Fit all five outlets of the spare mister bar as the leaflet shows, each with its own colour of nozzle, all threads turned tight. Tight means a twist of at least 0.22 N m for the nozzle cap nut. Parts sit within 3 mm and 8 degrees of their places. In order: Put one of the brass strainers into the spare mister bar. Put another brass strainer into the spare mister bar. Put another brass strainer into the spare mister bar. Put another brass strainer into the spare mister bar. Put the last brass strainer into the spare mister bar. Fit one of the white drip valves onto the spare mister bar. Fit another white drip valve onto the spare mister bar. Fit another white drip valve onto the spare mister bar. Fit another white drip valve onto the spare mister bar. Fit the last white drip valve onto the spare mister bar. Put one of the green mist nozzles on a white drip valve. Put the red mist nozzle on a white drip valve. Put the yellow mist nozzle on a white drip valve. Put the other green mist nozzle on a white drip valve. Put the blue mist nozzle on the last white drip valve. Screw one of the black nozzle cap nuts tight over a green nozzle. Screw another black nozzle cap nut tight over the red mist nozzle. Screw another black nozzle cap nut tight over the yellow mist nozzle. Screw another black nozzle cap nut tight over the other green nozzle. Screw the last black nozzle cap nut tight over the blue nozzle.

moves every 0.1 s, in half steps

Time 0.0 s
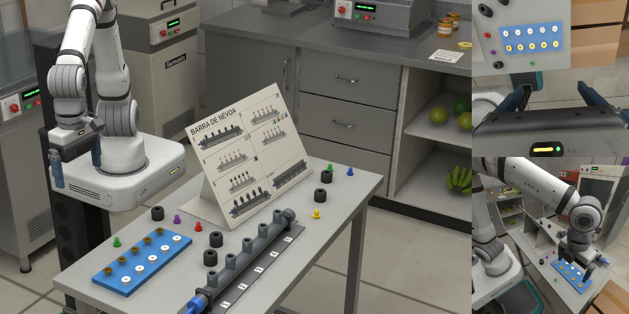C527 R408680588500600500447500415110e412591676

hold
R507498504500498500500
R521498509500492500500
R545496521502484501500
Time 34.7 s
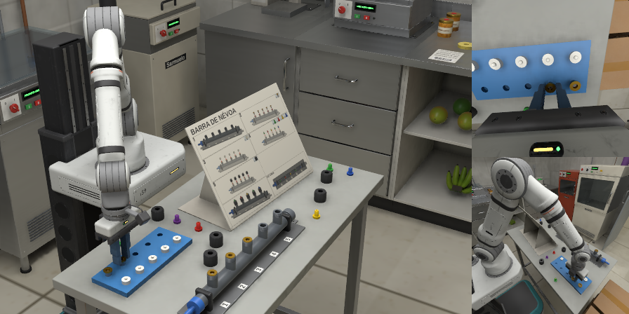C527 R429735580500600500447500415022e421606642

hold
R500486500
R504470501
R531458507
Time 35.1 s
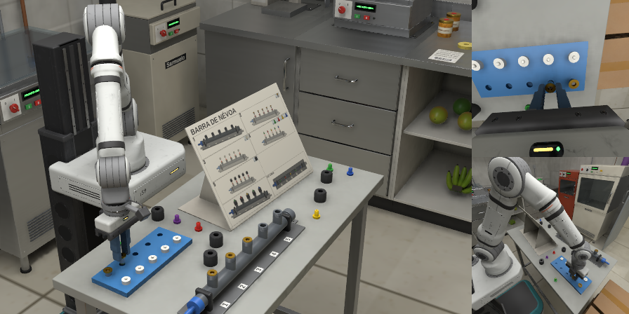C527 R430731581500600500447500415022e421605644

R561458514
R590464517
R603472520
R609476522
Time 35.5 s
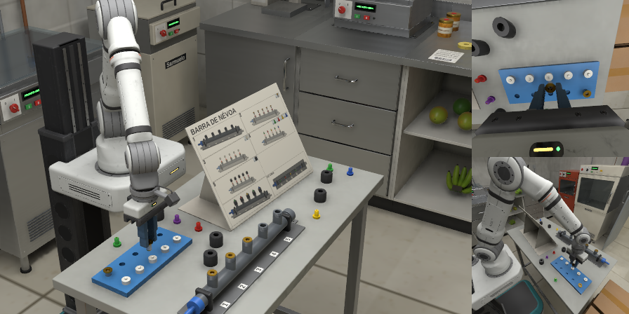C527 R449724584499600500447500415022e427603650

R612478522
R610478520
R610478520
R609476522
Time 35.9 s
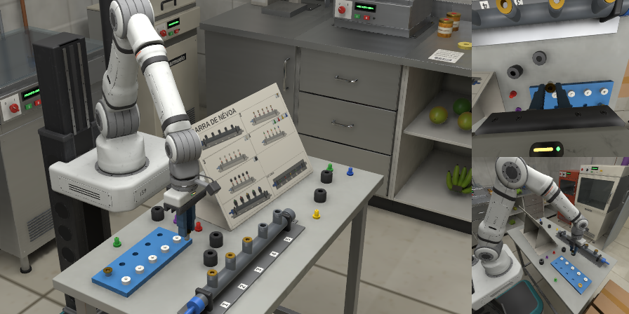C527 R472719588499600500447500415022e436603653

R610476523
R610478520
R610478520
R610478520
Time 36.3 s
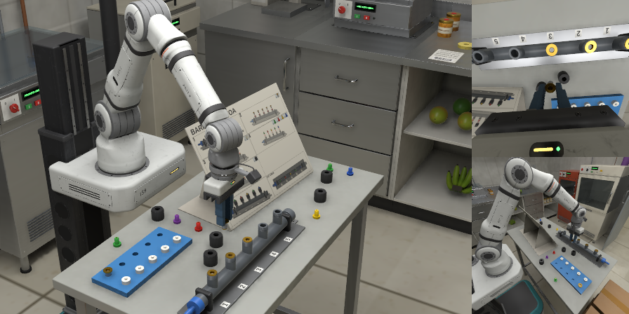C527 R493715592499600500447500415022e446605655

R609478522
R597484520
R583490516
R554504510
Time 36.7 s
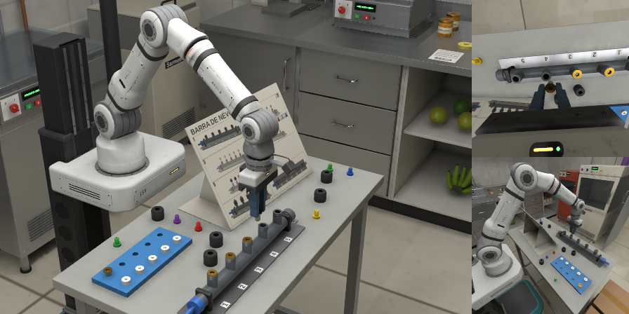C527 R515712596500600500447500415022e455609655

R525516505
R506514502
R500508500
hold
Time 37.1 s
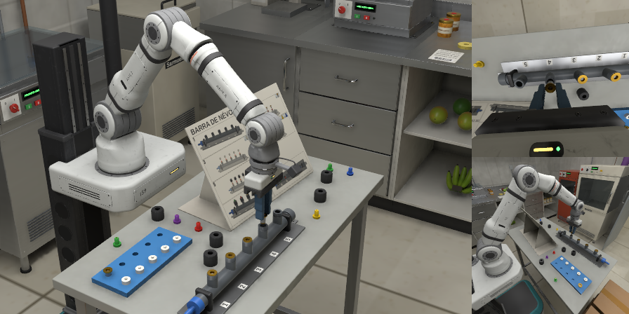C527 R517714597500600500447500415022e458611654

hold
hold
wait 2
R500504500
R500508500
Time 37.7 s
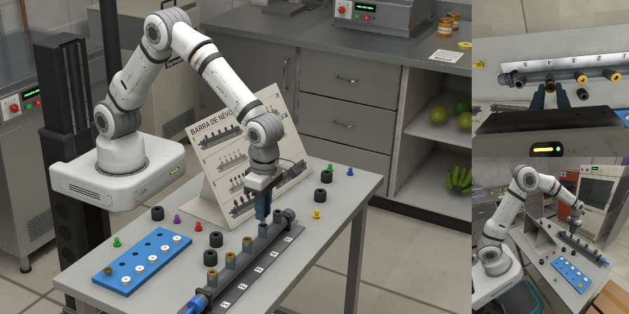C527 R517715597500600500447500415022e458611654

R500512500
R500512500
R499510502
R499510502
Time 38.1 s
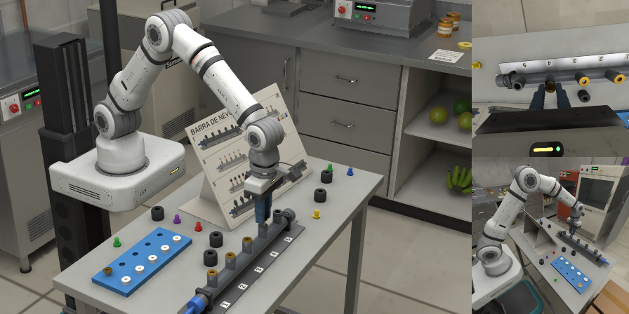C527 R517717597500600500447500415022e458612653

R500510500
R500512500
R500512500
R500512500
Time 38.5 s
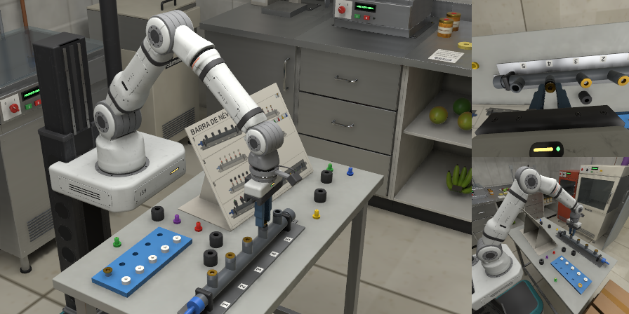C527 R517720597500600500447500415022e459613653

R500510500
hold
hold
hold
R500500500500500500510
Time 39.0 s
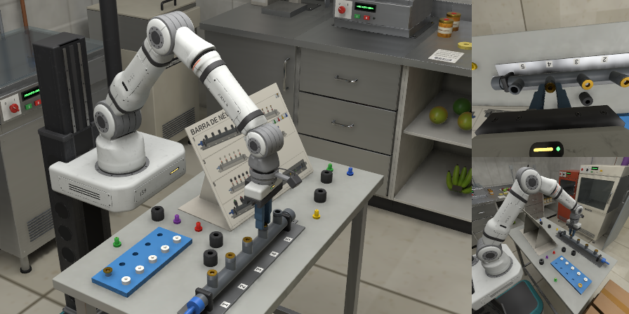C527 R517721597500600500447500415022e459613652

R500500500500500500509
hold
hold
hold
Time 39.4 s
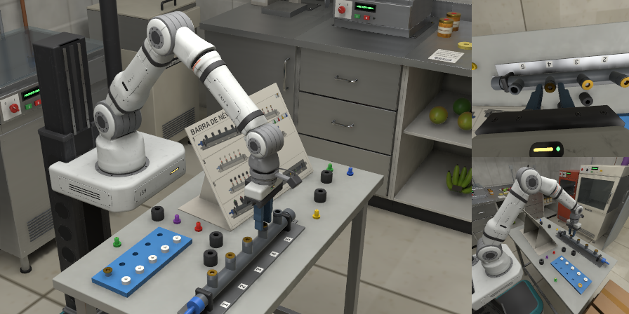C527 R517721597500600500447500415031e460613652

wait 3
R496486499500500500503
R487476497
R460478488
R431490480
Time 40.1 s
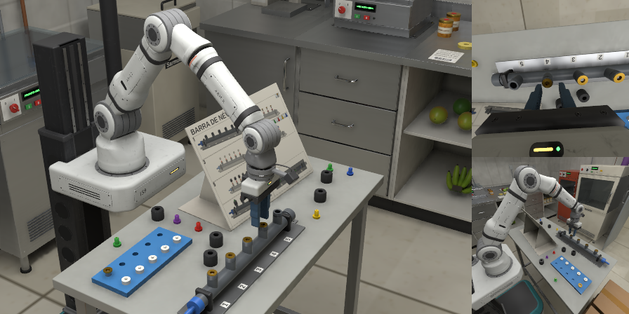C527 R513718596500600500447500415034e457611653

R411500473
R399508472
R398512470
R396512469
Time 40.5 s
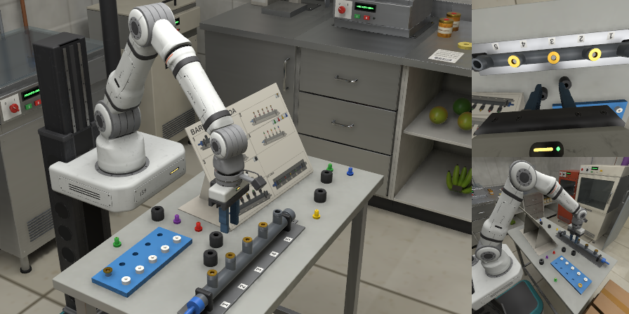C527 R493719590500600500447500415034e447607652

R396512469
R395514471
R395514471
R396512469
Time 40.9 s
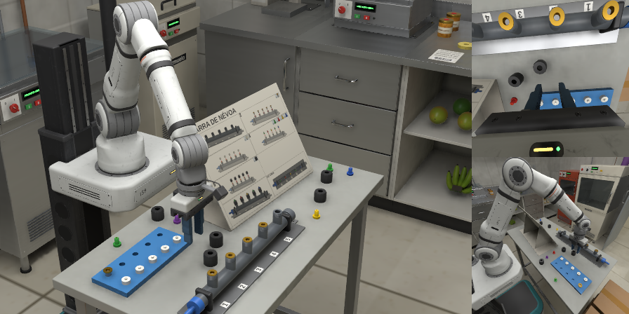C527 R471722584500600500447500415034e438605649

R398512470
R398512470
R396512469
R396514469
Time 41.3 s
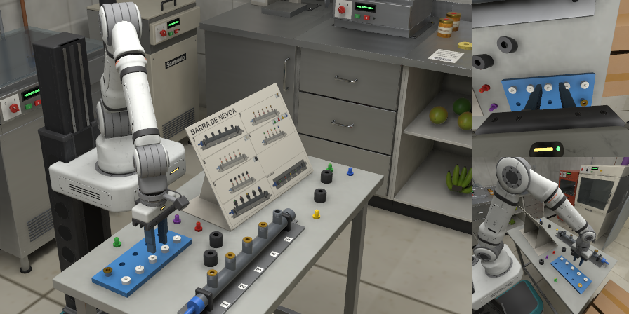C527 R450724577500600500447500415034e429605646

R396514472
R399514472
R411516473
R428520477
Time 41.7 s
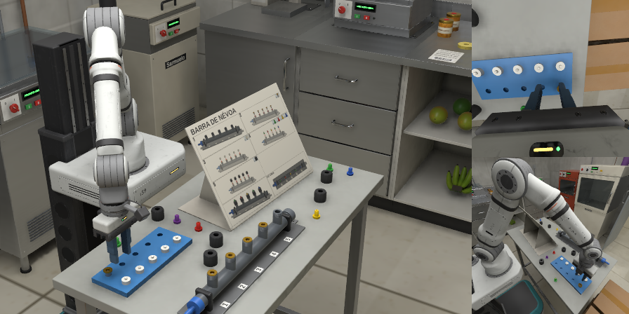C527 R429728572500600500447500415034e420607641

R456522487
R481520495
R496514499
hold
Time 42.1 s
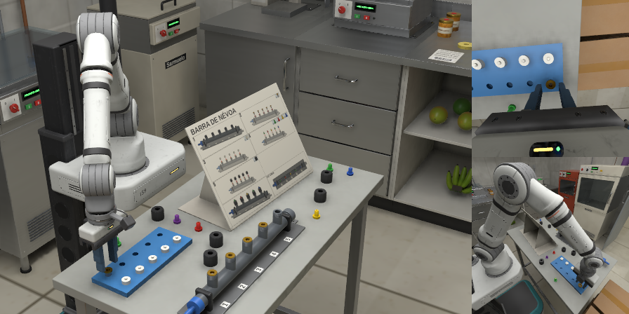C527 R423732570500600500447500415034e417609638

hold
R500500500
hold
hold
R500506500
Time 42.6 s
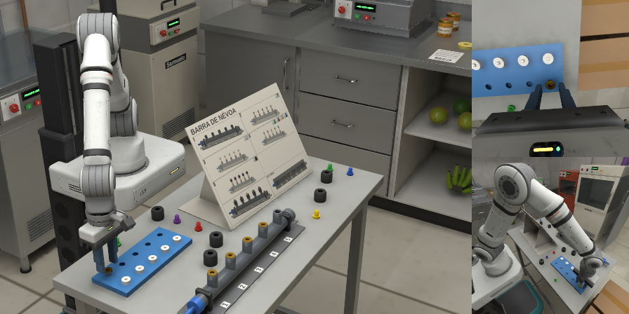C527 R423732570500600500447500415034e417609638

R500514500
R500516500
R500512500
hold
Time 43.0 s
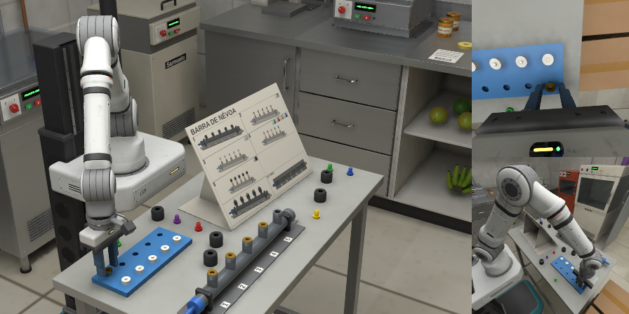C527 R423735570500600500447500415034e418610636

hold
R500500500500500500494
hold
hold
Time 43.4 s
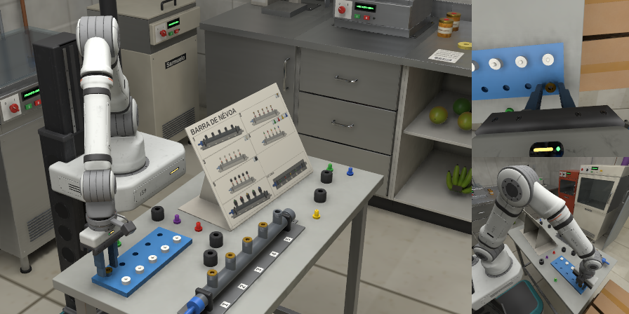C527 R423735570500600500447500415028e418610636

hold
R500500500500500500491
hold
R500500500500500500494
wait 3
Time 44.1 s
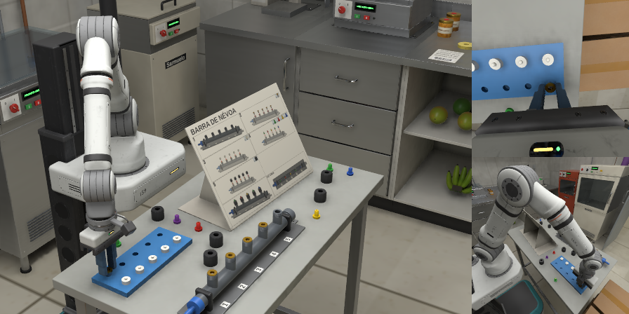C527 R423735570500600500447500415022e418611636

R500486500
R506472502
R528460513
R557460526
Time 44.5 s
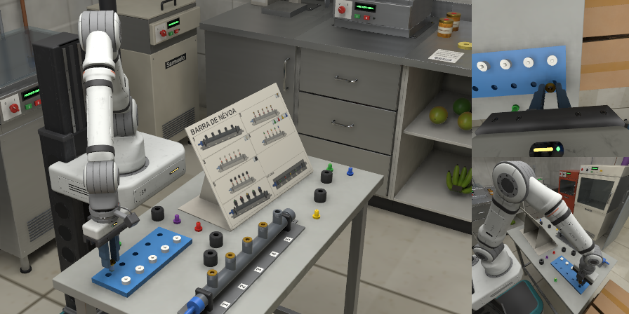C527 R427729571500600500447500415022e418608639

R583468534
R598476542
R604480544
R604482544
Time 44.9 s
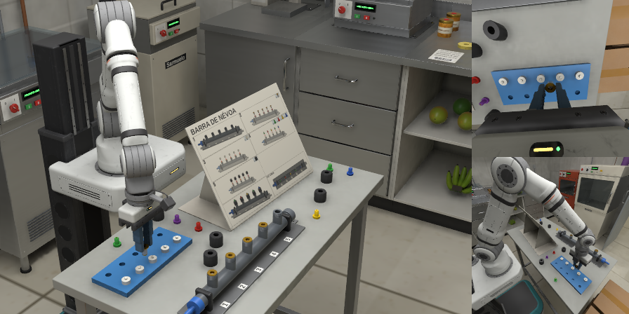C527 R447724580499600500447499415022e426604647

R604482544
R604482544
R604482544
R604482544
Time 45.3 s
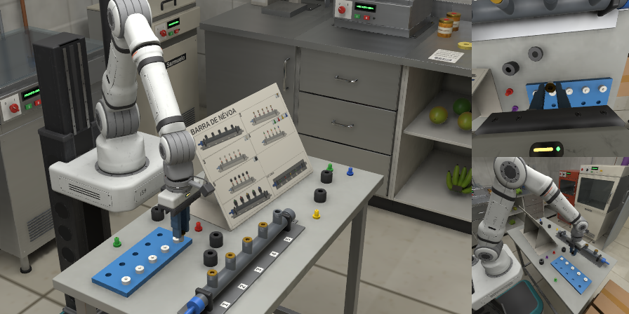C527 R469720589499600500447500415022e435603653

R604482544
R604480544
R604480544
R604482544
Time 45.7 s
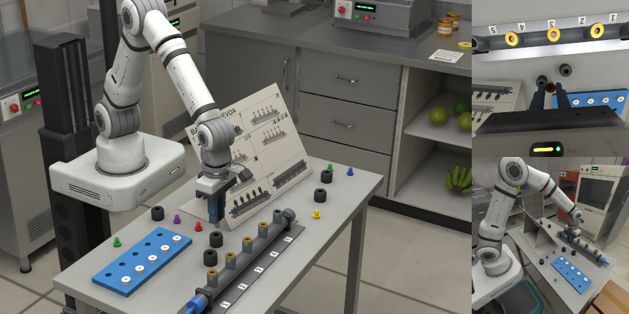C527 R488717597499600500447500415022e443603657

R604482544
R604482544
R602482543
R599482543
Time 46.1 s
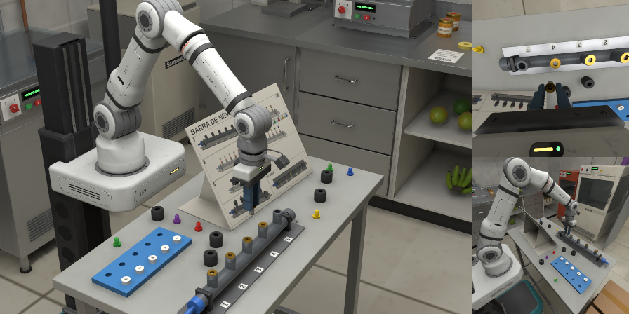C527 R512713607500600500447500415022e452605661

R592488539
R579496533
R550508521
R524516509
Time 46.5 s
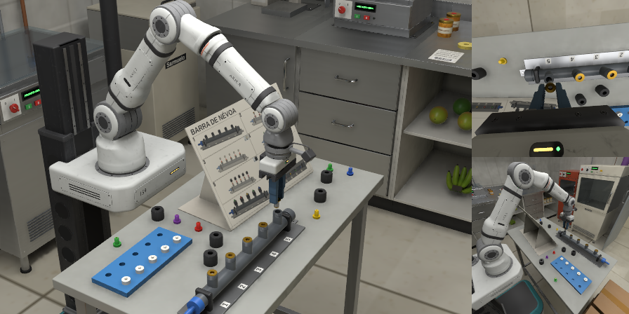C527 R526712613499600500447500415022e460609662

R506514502
hold
R500502500
hold
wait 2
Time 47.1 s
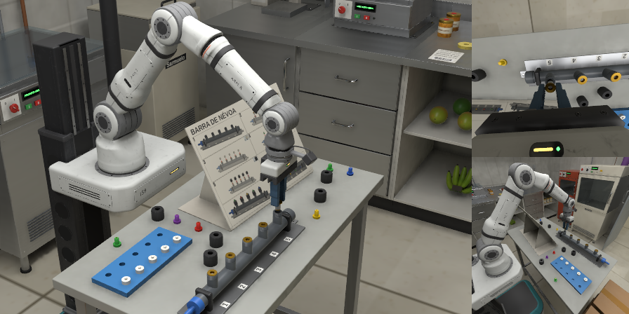C527 R527714613500600500447500415022e461610662

R499500502
R499504502
R500508500
R500510500
R500512500
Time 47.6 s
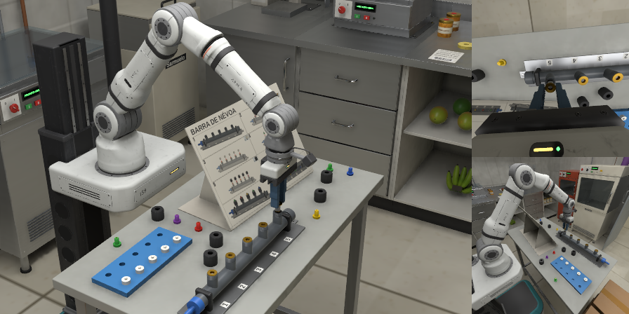C527 R527716613500600500447500415022e462610661

R500512500
R500512500
R500510500
R499510502
